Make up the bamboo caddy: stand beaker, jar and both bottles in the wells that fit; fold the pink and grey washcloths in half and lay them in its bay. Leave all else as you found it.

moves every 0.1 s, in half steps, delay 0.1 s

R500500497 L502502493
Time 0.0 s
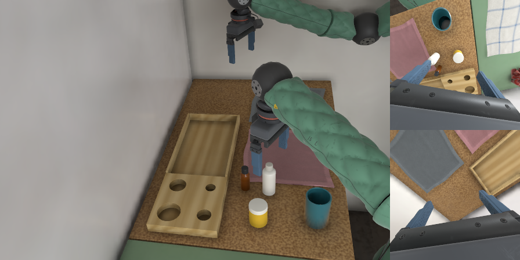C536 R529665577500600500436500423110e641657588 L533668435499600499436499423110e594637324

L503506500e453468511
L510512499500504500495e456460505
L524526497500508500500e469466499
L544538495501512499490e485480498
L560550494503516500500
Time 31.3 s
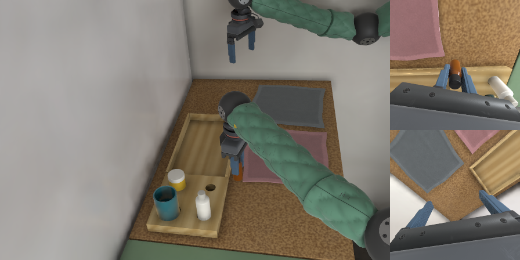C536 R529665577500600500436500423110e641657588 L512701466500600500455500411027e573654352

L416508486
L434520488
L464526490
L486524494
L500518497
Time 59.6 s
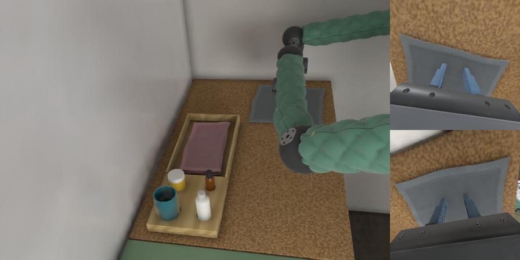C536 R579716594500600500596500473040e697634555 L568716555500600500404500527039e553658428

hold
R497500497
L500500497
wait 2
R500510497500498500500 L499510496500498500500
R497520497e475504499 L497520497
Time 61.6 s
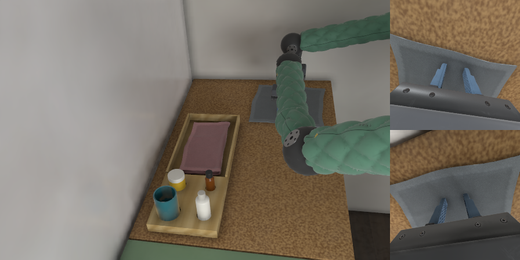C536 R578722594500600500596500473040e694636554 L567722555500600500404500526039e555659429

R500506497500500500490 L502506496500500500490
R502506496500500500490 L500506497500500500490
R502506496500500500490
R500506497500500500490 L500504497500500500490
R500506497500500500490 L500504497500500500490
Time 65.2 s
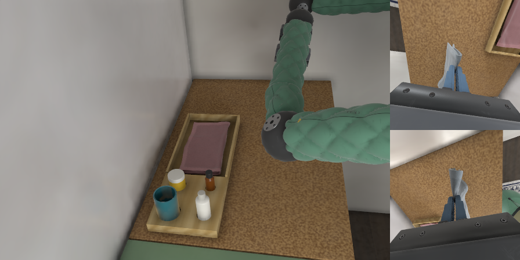C536 R575681591486599503596514474006e706622559 L564681552486599503405485526005e542647428

R426486421 L428488420499498499500
R427496418500498497500 L428498417497498497500
R428502420 L432504418
R431502420499498499500e420512493 L434502420499498499500
R432502421500498500500 L434502420500498497500e451502433
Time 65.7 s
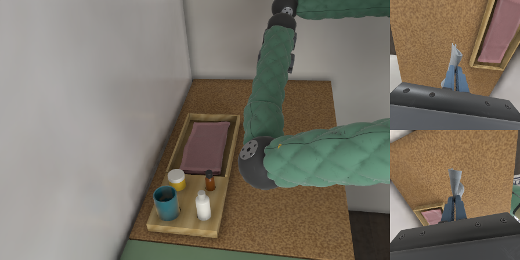C536 R556678572487599503596513475006e692625558 L547678532487599503404487525005e528650411

R429500418501496499500 L431502417e439482428
R427502418 L428502417500498500500e432466427
R428504420500498497500 L431502420499496499500e444474431
R427504418 L429504418
R429500421500498500500 L431502420500498497500
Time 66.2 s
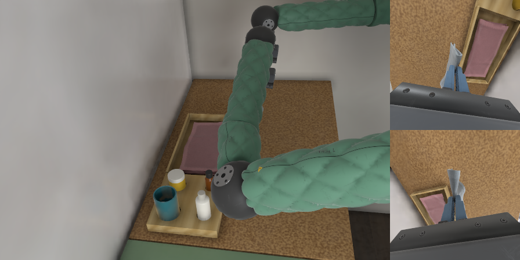C536 R538678551489599502597511478006e673628555 L528678512488599502403488522005e512648390

R429502421500498500500 L431502420500498497500
R429504427501498499500 L432506424
R426514438500498497500 L430516437499498499500
R428524458500498497500 L431526458497498497500
R436536483499500496500 L434536482499498496500
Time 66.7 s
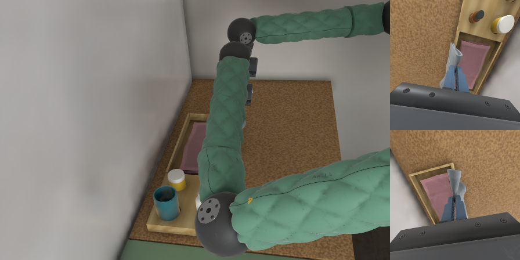C536 R519680534491600502597509479006e652631548 L510680494491600502403490521005e504648369

R438544501499500496500 L438542501499500496500
R443548509499500496500 L443546509500500497500
R444548511502500496500 L444548511500500497500
R447548511 L447550508500500497500
R452548510501500499500 L450550508500500497500
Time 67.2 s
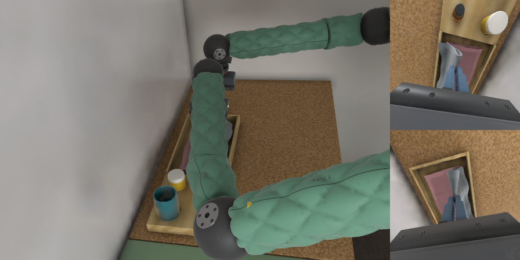C536 R502692534495600501598505479006e634633539 L494692494495600501402495521005e504649367

R453550508500500497500 L453552508500500497500
R454552510500500497500 L454552510500500497500
R454552510500500497500 L456554508500500497500
R457552510 L456552508
R456552508501500499500 L456554508499500499500
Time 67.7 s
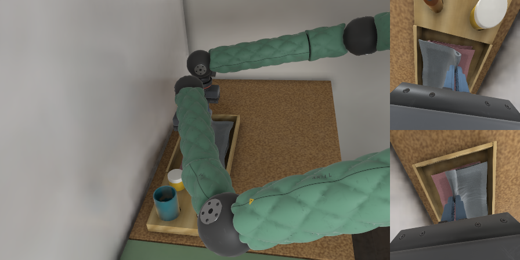C536 R489705537498600500598502479006e619635527 L481705497498600500402498521005e506650371

R459550508501500499500 L456550508499500499500
R467540506500500497500 L466542507
R479528503 L477528505500500500500
R491514503 L490514501500500500500
hold
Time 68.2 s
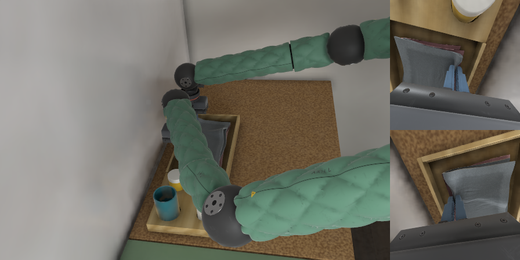C536 R480716539500600500598500479006e604634514 L472716499500600500402500521005e508651377

L503500500
hold
hold
hold
R504500499500500500511 L501500499500500500511
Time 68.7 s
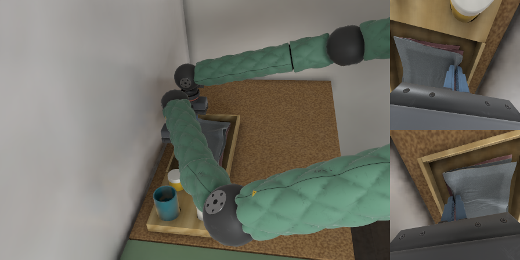C536 R480716539500600500598500479006e603634513 L472716499500600500402500521005e508651377

hold
hold
hold
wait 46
R503490500 L503492500
R503478500 L503480500
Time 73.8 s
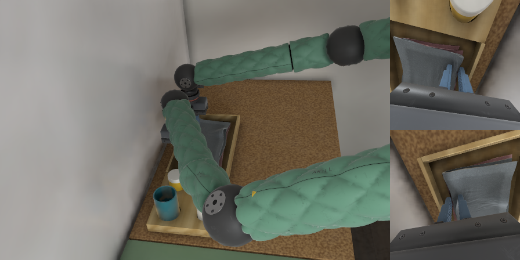C536 R480716539500600500598500479017e603634513 L472716499500600500402500521016e508651377

R506454500e483470499 L506456500
R511426498 L510426499
R530410494500500500517 L528412495500500500517
R560414488 L560414488
R586428483500500500534 L586426483500500500534
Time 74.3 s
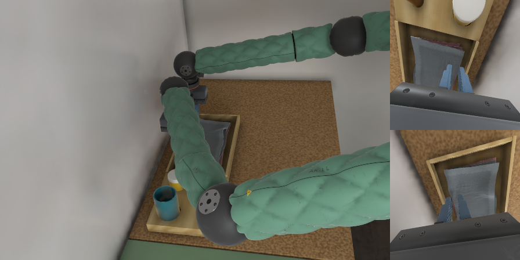C536 R482702538500600500598500479017e608630521 L474702499500600500402500521016e505647375

R600432481e581496567 L597432481
R598440480499500499524e574492556 L598440482499500499522
R593444482 L593444482
R576456484497500500505 L576456484499500499504
R550470489 L551472488
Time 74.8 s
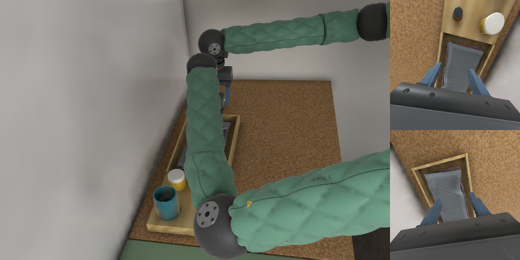C536 R505685534500600501598501479066e633630539 L496685494500600500402500521065e504648368

R526486492499500499500 L529486493
R512496495
hold
hold
hold
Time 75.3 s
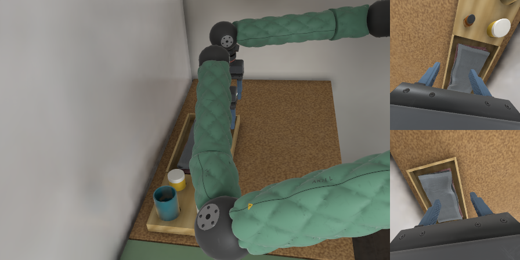C536 R512681532500600500598500479071e639629543 L503681492500600500402500521069e504649368

hold
hold
R504500499 L504500499
hold
hold
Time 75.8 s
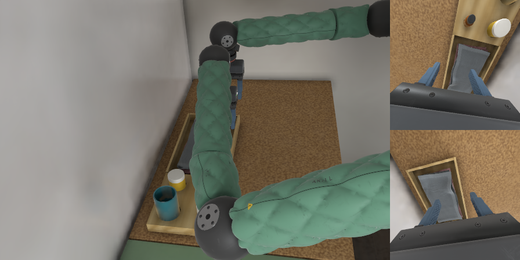C536 R512680532500600500598500479071e639629543 L504681492500600500402500521069e504649368

hold
hold
hold
hold
hold
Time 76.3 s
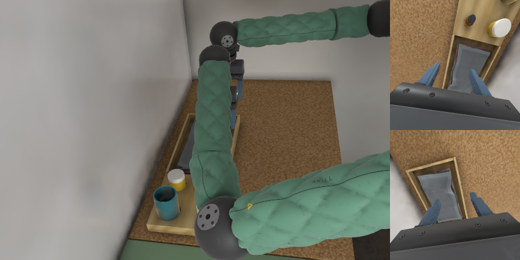C536 R512680532500600500598500479071e639629543 L504681492500600500402500521069e504649368

hold
hold
hold
hold
hold
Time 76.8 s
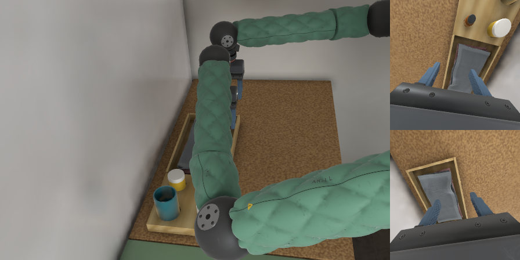C536 R512680532500600500598500479071e639629543 L504681492500600500402500521069e504649368

done
